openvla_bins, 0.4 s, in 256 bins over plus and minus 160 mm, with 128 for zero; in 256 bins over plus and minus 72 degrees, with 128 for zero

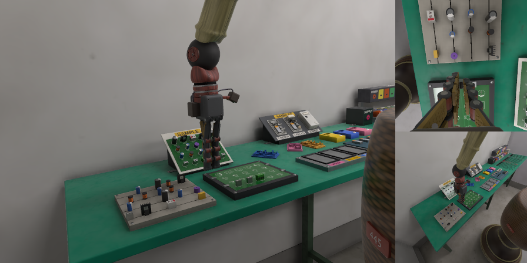R 33 81 736, 7 98 20, -43 -15 89, 7. Base. Camera 1111, -7 -98 -20

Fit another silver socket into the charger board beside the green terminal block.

200 121 137 128 127 128 0 128 128 128
